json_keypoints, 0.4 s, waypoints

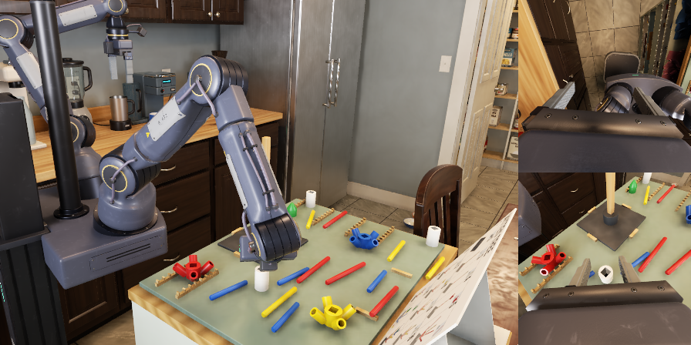R 220 -501 98, 45 65 -62, 82 -57 0, 52. L 250 250 407, 0 0 -100, 0 -100 0, 110. Base. Camera -328 -1106 580, 62 71 -33, 76 -65 2
{"right": {"points": [165.7, -578.9, 172.0, 189.9, -480.8, 98.0, 249.1, -521.8, 98.0]}, "left": {"points": [250.1, 249.8, 527.5, 250.0, 185.0, 407.4, 249.9, 315.0, 407.6]}, "base": [0.0, 0.0, 0.000]}

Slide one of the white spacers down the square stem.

{"right": {"points": [167.3, -580.3, 121.5, 190.1, -481.5, 47.9, 249.9, -521.8, 47.8]}, "left": {"points": [250.0, 249.8, 527.5, 249.9, 184.9, 407.4, 249.9, 314.9, 407.5]}, "base": [-0.1, -0.1, 0.000]}
